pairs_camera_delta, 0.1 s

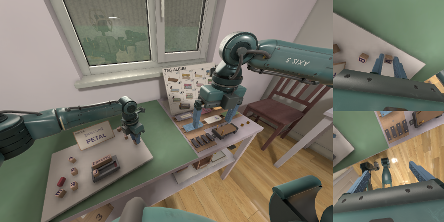R 151 33 364, 0 81 59, 97 -14 19, 110. L -157 146 570, 0 81 59, 77 38 -51, 27. Base. Camera 493, 0 -81 -59

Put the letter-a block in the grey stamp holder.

R: position x=+0 y=+0 z=+0 | L: position x=+0 y=+2 z=+1 | base forward=+0 left=+0 turn_left=+0.0
